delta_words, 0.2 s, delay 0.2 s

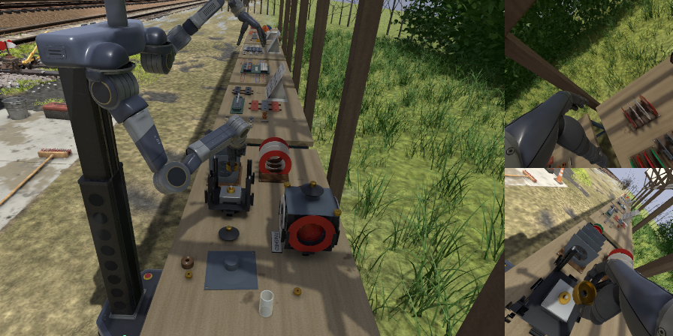R -53 629 1158, 0 100 -1, -5 1 100, 41, tips 15 18 124, 24 74 125, 6 73 126, -10 43 56, -22 42 51. L 4 225 1619, 0 100 0, -100 0 2, 96, tips 15 12 123, 21 -106 124, 4 -106 125, -13 -107 122, -28 -104 102. Base. Camera 841, 2 48 87, 100 -5 0

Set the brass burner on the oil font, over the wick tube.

R left 4 down 81 away 8 ccw 5 close 15t501528493i498485497m500488496r500500500l500500500 L up 1 near 1 tipaway 0 B500500500
